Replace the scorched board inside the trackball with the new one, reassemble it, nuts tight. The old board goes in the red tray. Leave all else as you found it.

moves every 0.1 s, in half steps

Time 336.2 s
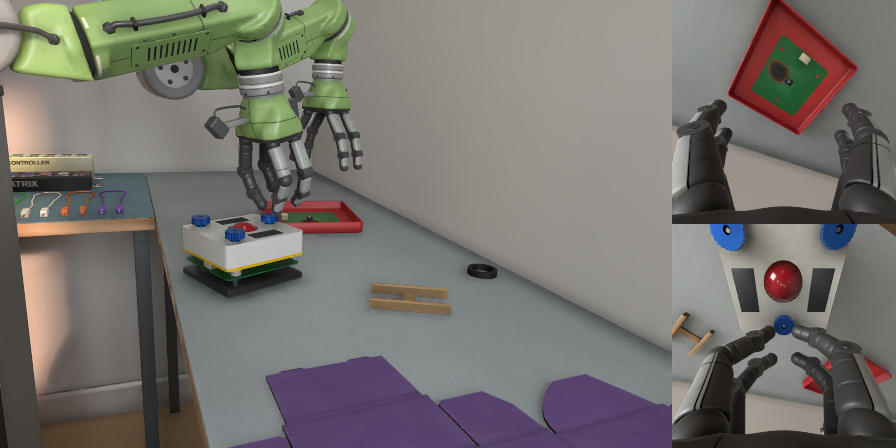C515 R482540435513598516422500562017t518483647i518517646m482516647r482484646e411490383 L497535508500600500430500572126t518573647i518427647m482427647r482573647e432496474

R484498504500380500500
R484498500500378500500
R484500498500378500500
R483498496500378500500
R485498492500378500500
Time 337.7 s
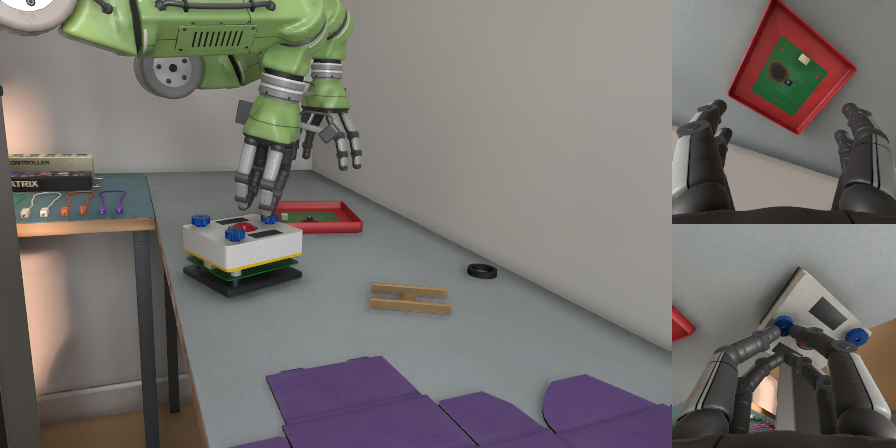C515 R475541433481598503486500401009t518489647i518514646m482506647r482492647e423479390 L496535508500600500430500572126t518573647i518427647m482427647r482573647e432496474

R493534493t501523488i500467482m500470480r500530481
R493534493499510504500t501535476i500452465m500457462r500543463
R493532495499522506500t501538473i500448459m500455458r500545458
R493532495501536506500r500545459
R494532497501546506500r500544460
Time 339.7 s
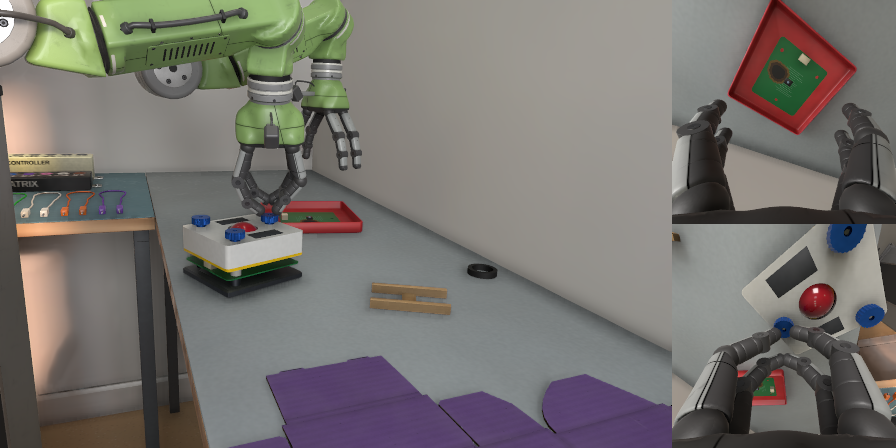C515 R479542436498598520401501483008t516490646i518514645m482504645r482495645e415488384 L497535508500600500430500572126t518573647i518427647m482427647r482573647e432496474

hold
R495532495502528504500
R499532494502554504500
R499532494502566504500
R499532494502566502500
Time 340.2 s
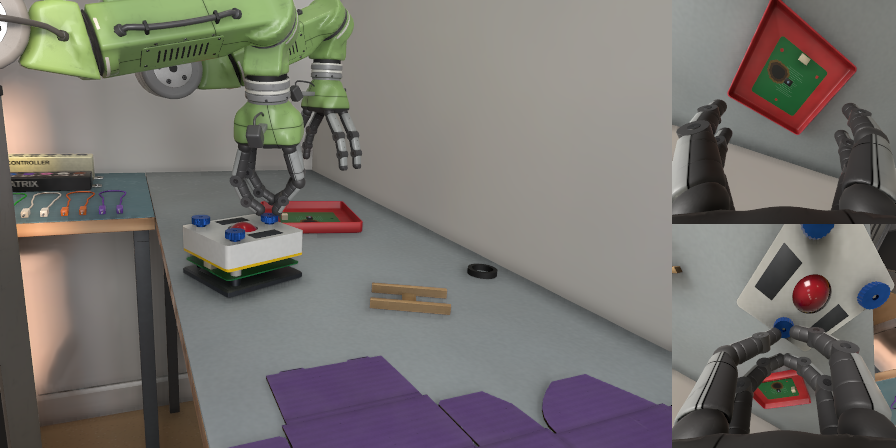C515 R480542436504598520401501513008t515490646i518514645m482504645r482495645e413489383 L496535508500600500430500572126t518573647i518427647m482427647r482573647e432496474

R499532492502566502500
R499532492502562502500
R497532492502542502500
hold
hold
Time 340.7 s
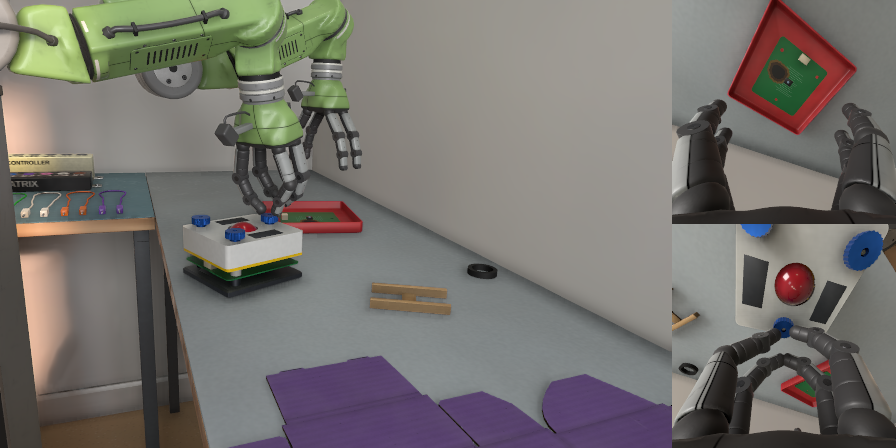C515 R481542436511598518413501550008t515490646i518514645m482504645r482495645e411490383 L496535508500600500430500572126t518573647i518427647m482427647r482573647e432496474

hold
R493524495t503535476i500452466m500459465r500541466
R493514495t502520489i500469485m500477485r500523485
R493506495t502500498i500494498m500504499r500497499
R493496495t502492501i500505502m500514502r500487502
R491478493502496500500t502492501i500506502
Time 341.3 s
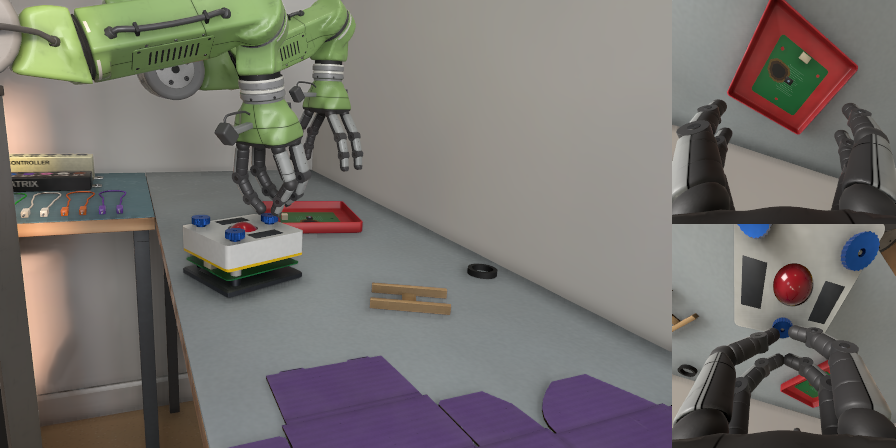C515 R481542436510598517414500550009t516487645i518513645m482508645r482491645e410490382 L497535508500600500430500571126t518573647i518427647m482427647r482573647e432496474

R485464494502482500500t503494501i500505502m500508502r500492502
R469472492500448500500t502500500i500501500
R453486492500414500500t501502500
R444496489500396500500e487484490 Le500502500
R442500485500392500500
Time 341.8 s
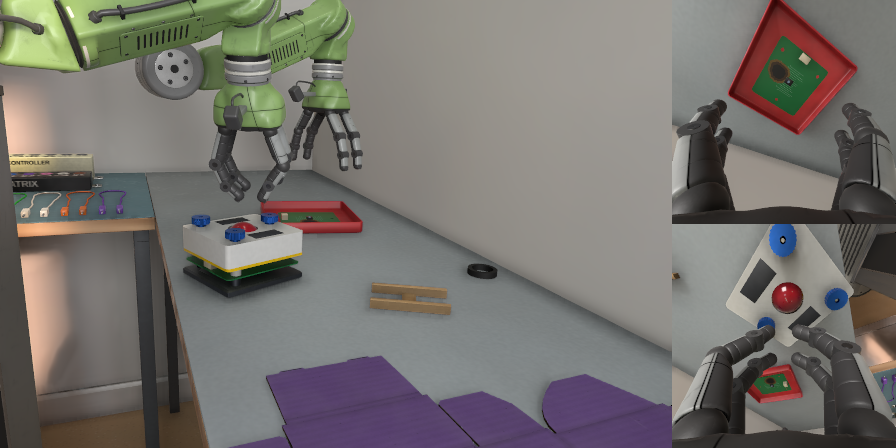C515 R472536434500598521400500497018t519483647i518517647m482516647r482483647e408488380 L497535508500600500430500572126t518573647i518427647m482427647r482573647e432496474

R443504481500392500500
R443504479500392500500
R445504477500394502500
R449504476500396502500
R457504479500412500500
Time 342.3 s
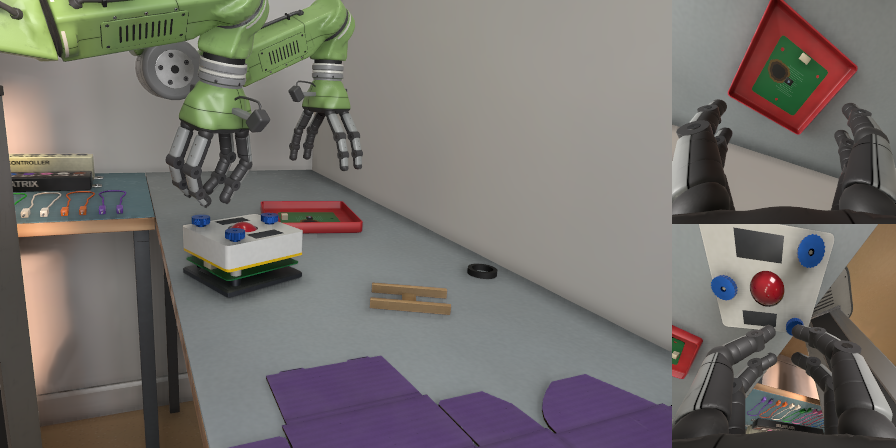C515 R457537428482598511446500416017t519483647i518517647m482516647r482483647e404484378 L497535508500600500430500572126t518573647i518427647m482427647r482573647e432496474

R468504484500432500500
R481502490500462500500
R493500495500486500500
hold
hold
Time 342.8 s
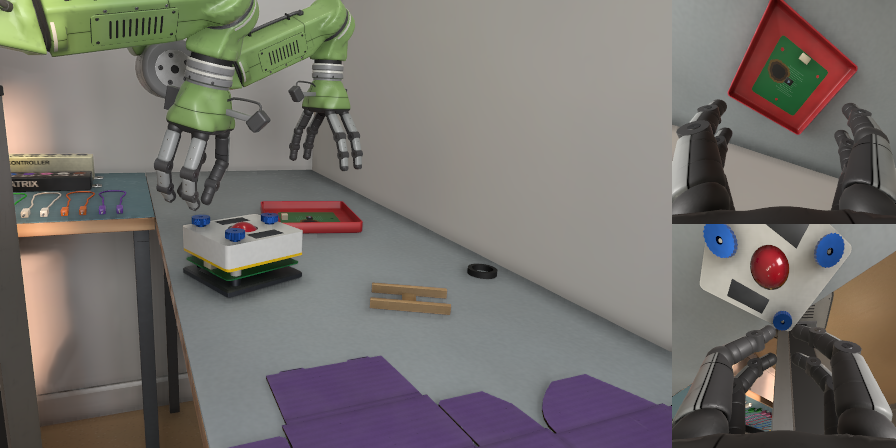C515 R453538426480598505476500403017t519483647i518517647m482516647r482483647e403482378 L497535508500600500430500572126t518573647i518427647m482427647r482573647e432496474

R498508500500500500500
R496518501500498500500t500503500i500497500m500497500r500503500
R496520499t500505500i500495500m500495500r500505500
R498516498t500505500m500495500r500505500
R498514498t500505500i500495500m500495500r500505500
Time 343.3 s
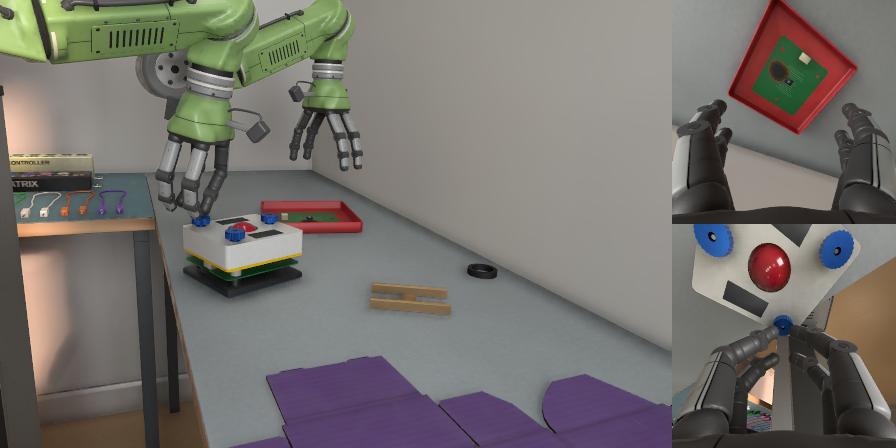C515 R453541426480598505477500403009t519488647i518513647m482512647r482487647e403483378 L497535508500600500430500572126t518573647i518427647m482427647r482573647e432496474

R496514497t500505500i500499500m500495500r500505500
R495518495t500505500i500499500m500495500r500505500
R495524495t500506500m500495500r500505500
R493530493t500504500m500498500r500502500
R493534491t500515492i500477490m500480489r500520489
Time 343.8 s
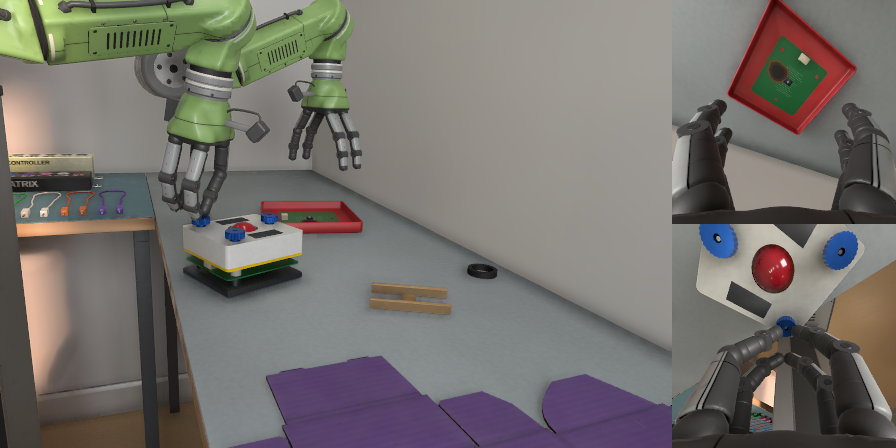C515 R453541427482598505476501403009t518492647i518517647m482507647r482493647e402484378 L496535508500600500430500571126t518573647i518427647m482427647r482573647e432496474

R493536489499510504500t500527482i500458474m500462472r500538472
R493534491499522506500t500536472i500447459m500454456r500546457
R493534495499536506500m500455458
R494534497499544506500t502537473r500545459
R493532495501532506500
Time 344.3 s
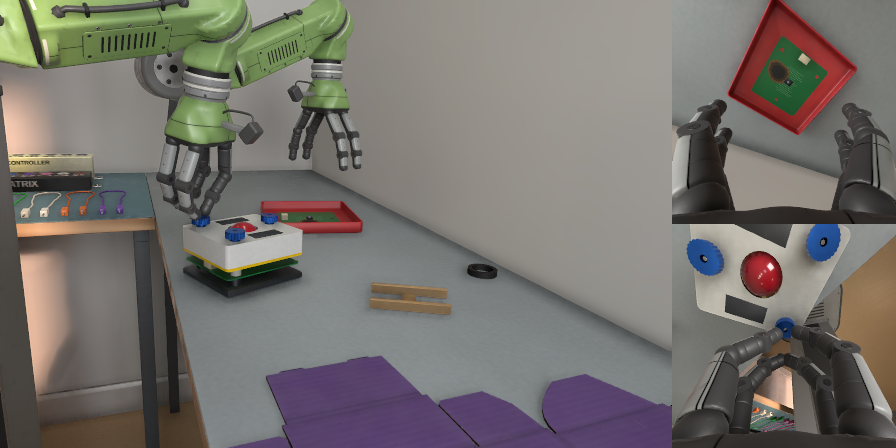C515 R453542427484598509454501411008t516491646i518516645m482504645r482495645e401486377 L497535508500600500430500572126t518573647i518427647m482427647r482573647e432496474

hold
hold
R493532495501538506500
R496532499501574506500
R498532498503588506500
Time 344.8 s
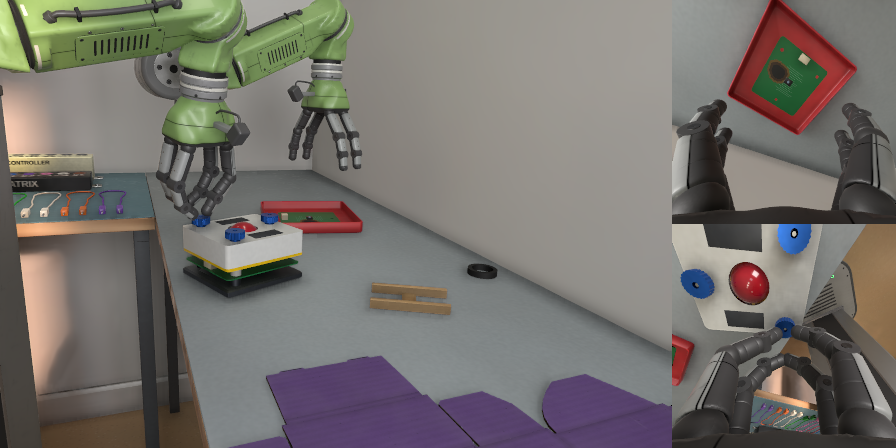C515 R454542428488598514430501429008t516491646i518516645m482504645r482495645e399488375 L497535508500600500430500572126t518573647i518427647m482427647r482573647e432496474

R500532498503590506500
R502532498503590506500
R501532496503586506500
R498532496503556506500
hold
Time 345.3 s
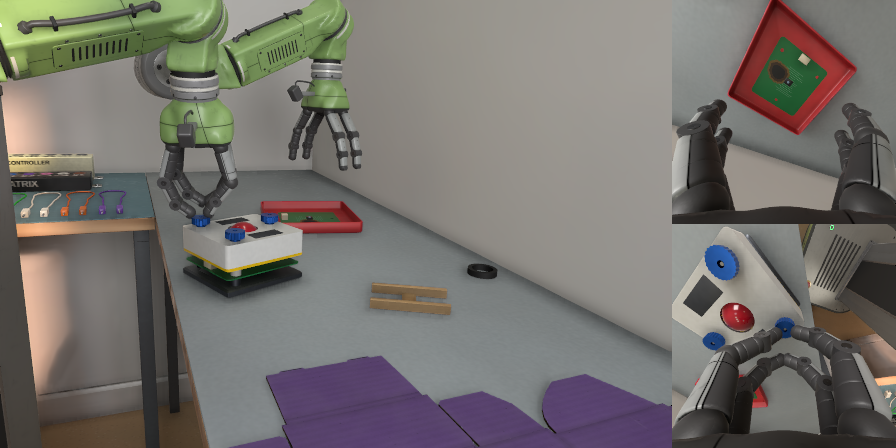C515 R457542429500598520400501491008t516491646i518515645m482504645r482495645e395491372 L497535508500600500430500572126t518573647i518427647m482427647r482573647e432496474

hold
hold
R495532495502538502500
R499532494502574502500
R501532494502588504500
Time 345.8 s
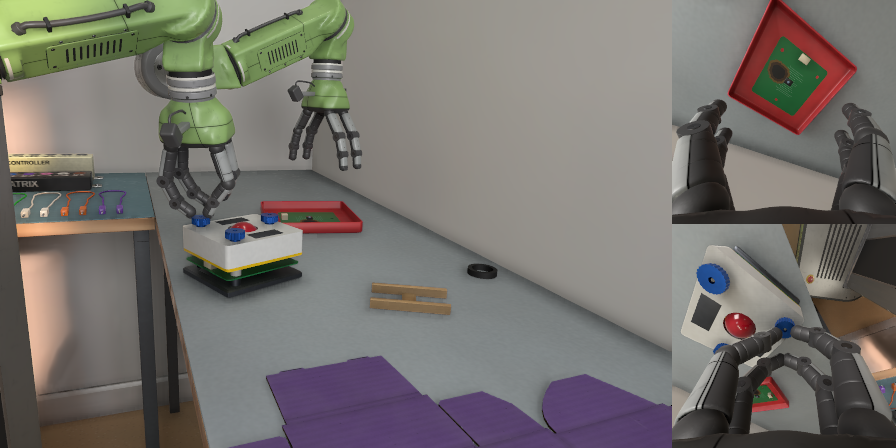C515 R458542429505598520402502517008t516491646i518515645m482504645r482495645e393492371 L497535508500600500430500572126t518573647i518427647m482427647r482573647e432496474

R501532492502584504500
R499532494502554502500
R496532497502524502500
hold
hold
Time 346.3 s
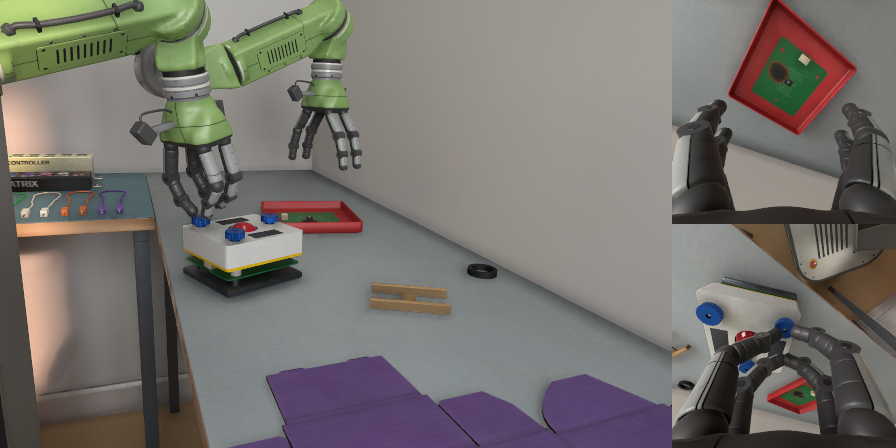C515 R459542428512598517415501553008t516491646i518515645m482504645r482495645e392493371 L496535508500600500430500572126t518573647i518427647m482427647r482573647e432496474

R497532494502538502500
R501532492502574502500
R501532490502590502500
R500532488502586502500
R499532492500558500500
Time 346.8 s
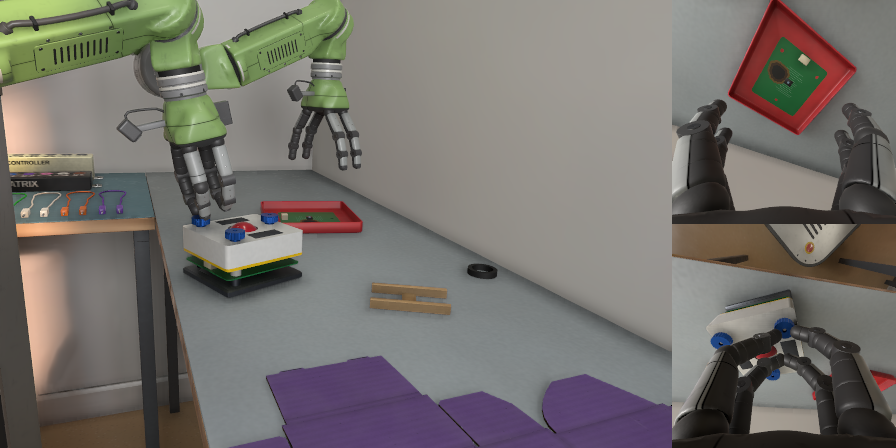C515 R460542427519598510454500589008t514491646i518515645m482504645r482495645e392494371 L496535508500600500430500572126t518573647i518427647m482427647r482573647e432496474

R497532494500526500500
hold
hold
R495524495t505536475i500453466m500459465r500541465
R495514495t505520488i500469484m500477484r500523484
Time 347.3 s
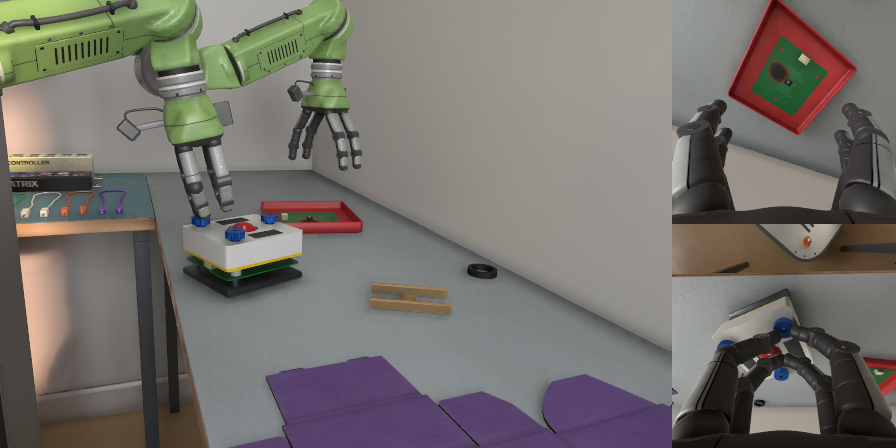C515 R460542426520598508463500593008t513490646i518515645m482504645r482495645e392494371 L497535508500600500430500572126t518573647i518427647m482427647r482573647e432497474

R495506495t505500498i500494499m500504499r500497499
R495496495500502500500t505492501i500504502m500514502r500486502
R497480492500494500500t504491501i500505502m500513502r500487502
R501466492500478500500t502494501i500504501m500508502r500492502
R507472491500444500500t501499500i500501500
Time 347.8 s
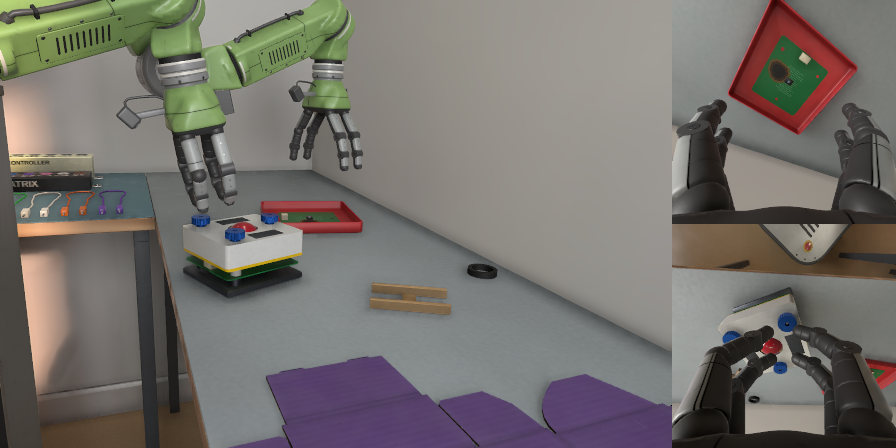C515 R461537425518598510452500588020t519482647i518518647m482517646r482483646e392493371 L497535508500600500430500572126t518573647i518427647m482427647r482573647e432497474

R511486489500410500500t500502500i500499500
R514496486500394500500
R512500482500390500500
R510502481502390500500
R509502479502390500500e527476509 Le500502500
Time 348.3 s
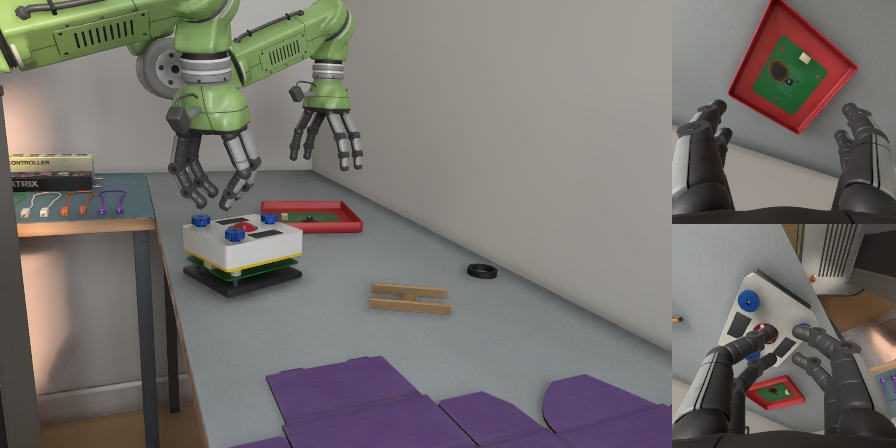C515 R464537422501598521401499510017t518484647i518517647m482517647r482483647e396490372 L497535508500600500430500572126t518573647i518427647m482427647r482573647e432496474

R509502475500390498500
R509502473500390498500
R510504470500390498500
R514502468500392500500
R510502470500408500500
